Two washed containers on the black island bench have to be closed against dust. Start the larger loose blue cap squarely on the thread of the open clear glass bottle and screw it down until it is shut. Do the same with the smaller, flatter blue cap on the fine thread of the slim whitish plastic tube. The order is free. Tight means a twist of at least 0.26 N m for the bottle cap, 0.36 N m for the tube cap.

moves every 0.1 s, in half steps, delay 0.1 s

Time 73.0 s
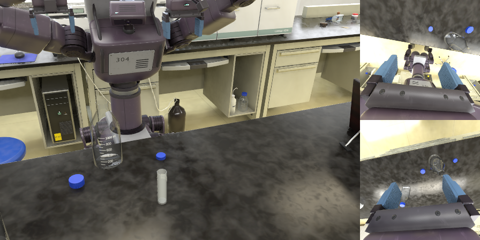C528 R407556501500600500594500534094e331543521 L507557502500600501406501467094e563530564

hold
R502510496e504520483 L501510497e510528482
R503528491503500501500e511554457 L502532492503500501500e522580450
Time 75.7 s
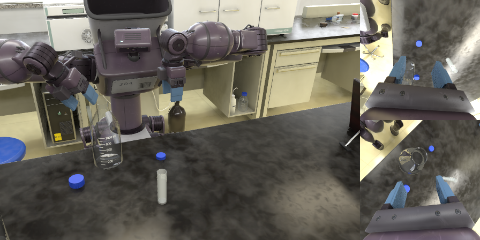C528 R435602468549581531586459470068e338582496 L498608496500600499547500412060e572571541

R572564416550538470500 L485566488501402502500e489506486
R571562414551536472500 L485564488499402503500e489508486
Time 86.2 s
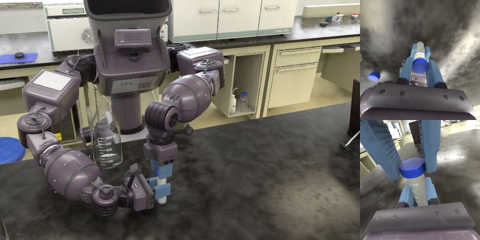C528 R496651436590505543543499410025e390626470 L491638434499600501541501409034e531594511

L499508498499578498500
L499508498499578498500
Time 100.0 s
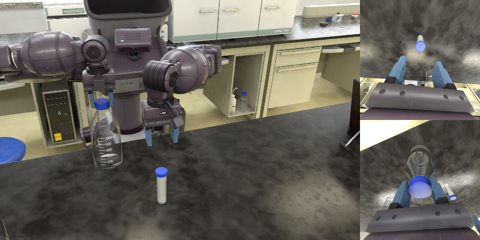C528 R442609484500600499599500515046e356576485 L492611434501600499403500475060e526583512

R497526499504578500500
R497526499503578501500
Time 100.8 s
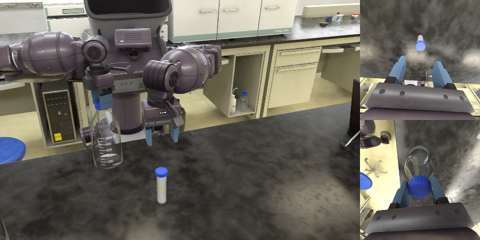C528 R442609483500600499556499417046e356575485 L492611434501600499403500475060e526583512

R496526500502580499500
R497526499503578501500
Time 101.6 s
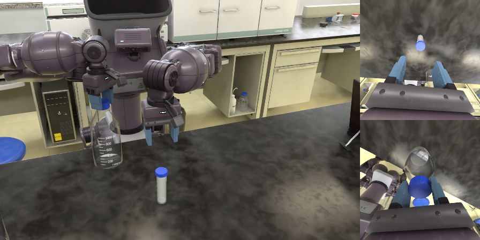C528 R442610483500600498443499418046e356574486 L492611434501600499403500475060e526582512

R498526501503578501500
R498526501503580501500
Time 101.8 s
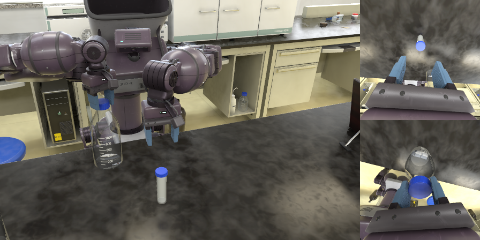C528 R442610483500600499423499437046e356574486 L492611434501600499403500475060e526582512

R497528502502580499500
R497528502502580499500
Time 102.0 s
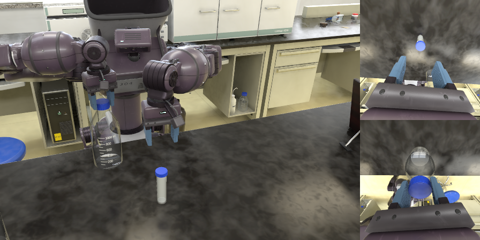C528 R442610483500600499411499455046e356574486 L492611434501600499403500475060e526582512

R498526501503578501500
R498528501504578500500
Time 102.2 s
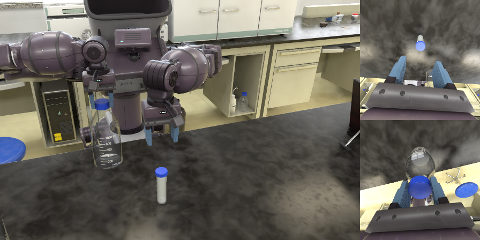C528 R442610483500600498402500481046e356574486 L492610435501600499403500475060e526582512

R498528501503578498500
R498526504502576499500
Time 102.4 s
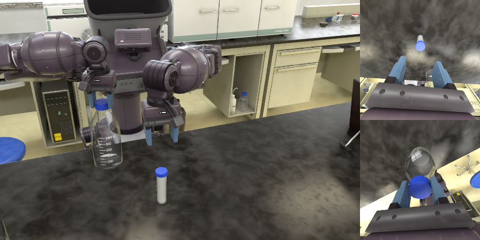C528 R442610483500600499400500509046e356574486 L492611434501600499403500475060e526582512

R499528503503570501500
R499528503503556501500
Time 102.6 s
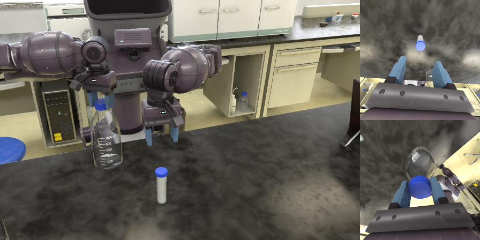C528 R442610483500600498406501535046e356574486 L492610434501600499403500475060e526582512

R500528500502542499500
R502528499502532499500
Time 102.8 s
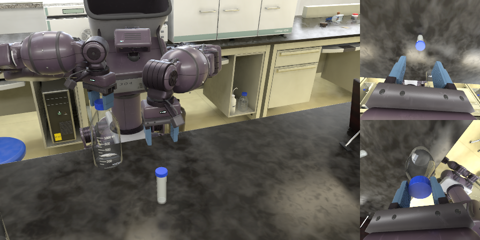C528 R441610484500600499416501554046e356574486 L492610435501600499403500475060e526582512

R502528499502526499500
R502528499502518499500
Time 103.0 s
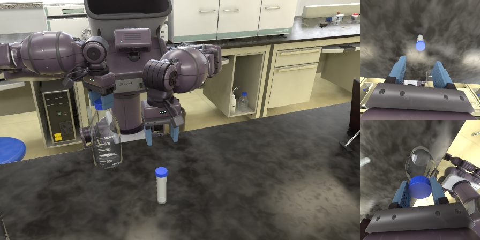C528 R441610484500600499422501562046e356573486 L492610435501600499403500475060e526582512

R502528499502510499500
R501528497502506499500
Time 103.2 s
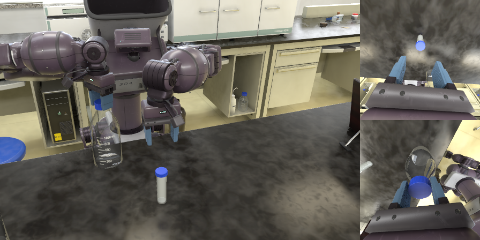C528 R441610484500600499426501567046e356573486 L492610435501600499403500475060e526582512

hold
hold
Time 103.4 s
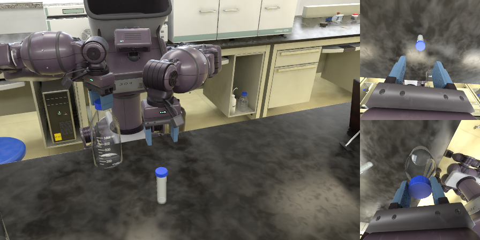C528 R441610484500600499426501568046e356573486 L492610435501600499403500475060e526582512

R501498497500504500525
R501494497500504500530
hold
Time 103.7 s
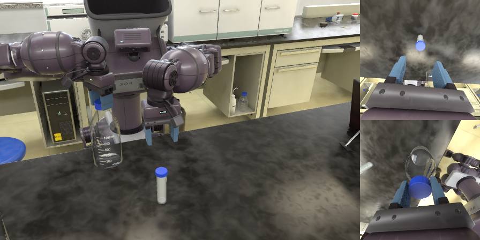C528 R441610484500600499427500568046e356574486 L492611434501600499403500475060e526583512

hold
hold
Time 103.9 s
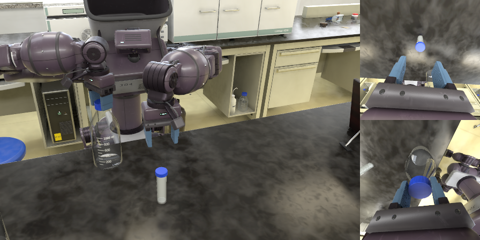C528 R441610483500600499427500569051e356574486 L492611434501600499403500475060e526582512

hold
R501506497
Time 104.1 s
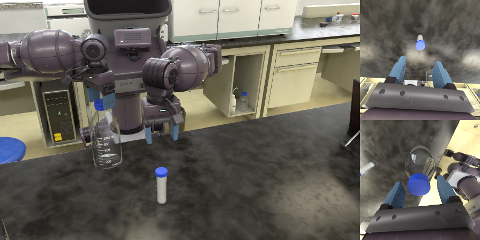C528 R441609484500600499427501569076e356573487 L492609435501600498403500475060e526582512

R501498502
R499478503
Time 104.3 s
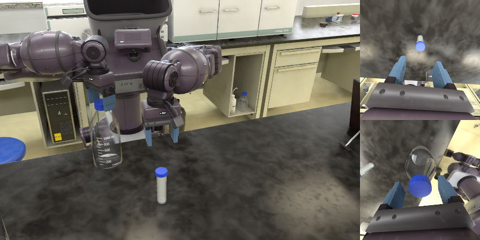C528 R441609483500600499428501569076e356573486 L492611434501600499403500475060e526582512

R500460500e507498496
R501438497e511496495
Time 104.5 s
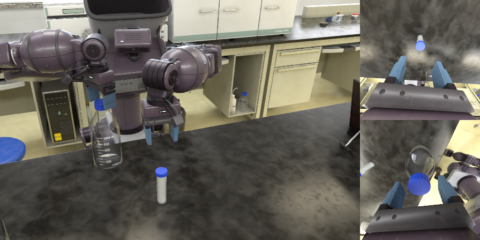C528 R441607484500600499428501569076e356573487 L492610434501600499403500475060e526582512

R502424499e518484498
R500416500e518474502
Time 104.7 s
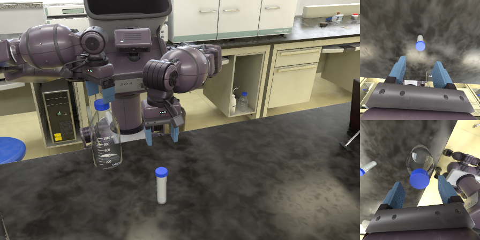C528 R441601484500600499428501569076e357572486 L492610434501600499403500475060e526582512

R500422500e518470505
R500438500
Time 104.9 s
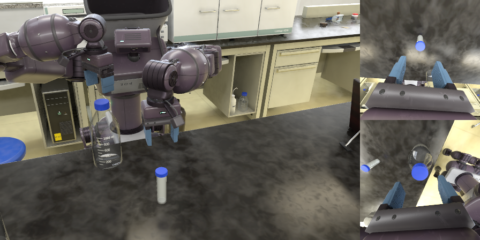C528 R441592484500600499428501569076e358570486 L492610434501600499403500475060e526582512

R501456497
R501478497
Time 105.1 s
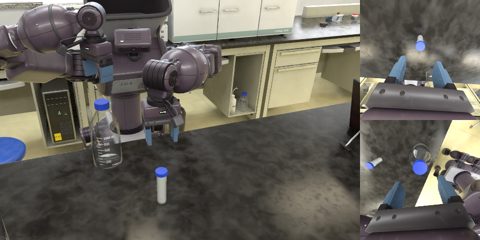C528 R441585484500600499427501569076e360567487 L492610434501600499403500475060e526582512

hold
R500502500
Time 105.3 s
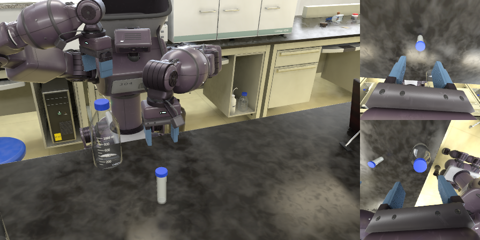C528 R441582483500600499427501569076e361566487 L492610434501600499403500475060e526582512

hold
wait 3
R501504497
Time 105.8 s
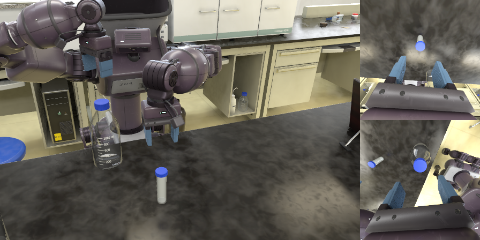C528 R441582484500600499427501569076e361566487 L492610434501600499403500475060e526582512

hold
R500502500
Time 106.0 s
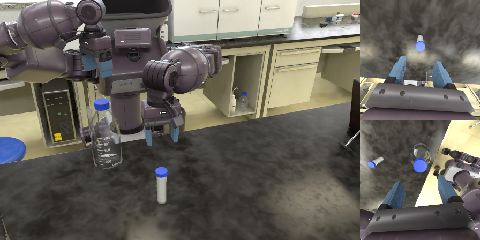C528 R441582483500600499427501569076e361566487 L492610434501600499403500475060e526582512

hold
hold
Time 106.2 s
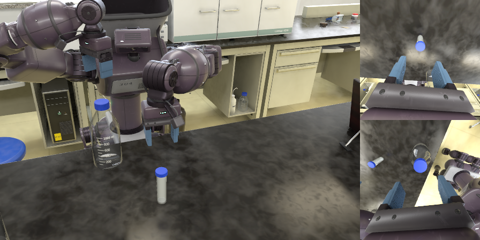C528 R441582483500600499428501569076e361566487 L492611434501600499403500475060e526582512

hold
hold
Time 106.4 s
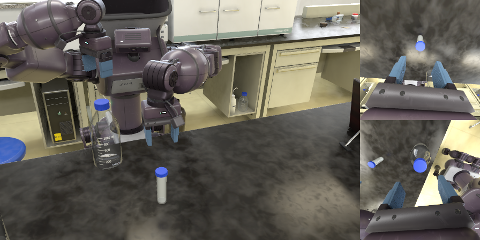C528 R441582484500600499427501569076e361566487 L492611434501600499403500475060e526582512

hold
hold
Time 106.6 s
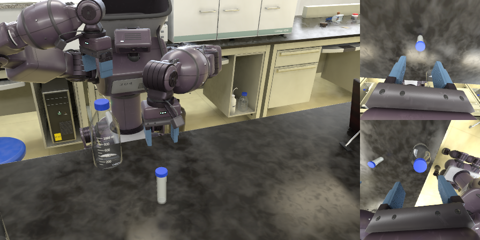C528 R441582483500600499427501569076e361566487 L492611434501600499403500475060e526582512

hold
hold
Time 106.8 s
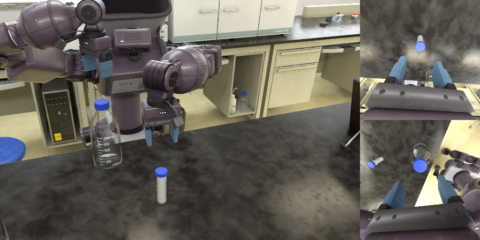C528 R441582484500600499427501569076e361566487 L492611434501600499403500475060e526582512

hold
hold
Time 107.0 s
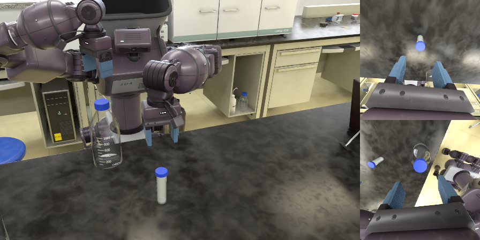C528 R441582483500600499427501569076e361566487 L492611434501600499403500475060e526582512

done
